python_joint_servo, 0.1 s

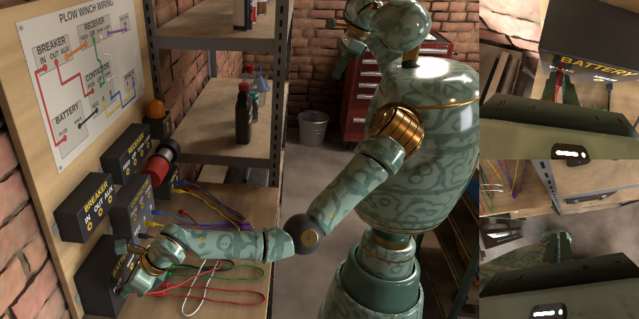R joints 131 36 -67 136 -98 118 -133, 263 -105 418, 32 12 -94, 35 -94 0, 6. L joints 38 43 8 54 59 -69 3, 575 646 68, 61 17 -77, 26 -97 -1, 13. Torso joints 355. Base. Camera 64 1118 794, 35 -79 -50, -92 -40 0
right.servo_j([2.288, 0.630, -1.161, 2.366, -1.716, 2.056, -2.324])
right.gripper.move(0.006)
left.servo_j([0.665, 0.748, 0.140, 0.943, 1.033, -1.211, 0.049])
left.gripper.move(0.013)
torso.move(0.355)
base.move(0.000, 0.000, 0.000)

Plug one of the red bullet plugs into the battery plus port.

right.servo_j([2.287, 0.631, -1.161, 2.366, -1.716, 2.056, -2.325])
right.gripper.move(0.008)
left.servo_j([0.647, 0.749, 0.150, 0.961, 1.039, -1.201, 0.049])
left.gripper.move(0.000)
base.move(0.000, 0.000, -0.001)
